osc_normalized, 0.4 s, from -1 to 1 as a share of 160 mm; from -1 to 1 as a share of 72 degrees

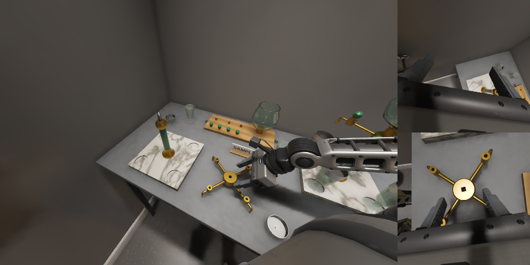R 297 -250 76, 36 45 -82, 79 -62 1, 73. L 472 234 546, 67 21 -71, 29 -96 0, 110. Base. Head -20 43. Camera 118 -29 510, 69 -25 -68, -35 -94 0

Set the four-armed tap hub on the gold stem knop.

[0.022, 0.023, -0.041, 0.003, 0.004, 0.001, -0.32, 0.000, 0.000, 0.000, 0.000, 0.000, 0.000, -1.00, 0.000, 0.000, 0.000, 0.000, 0.000]
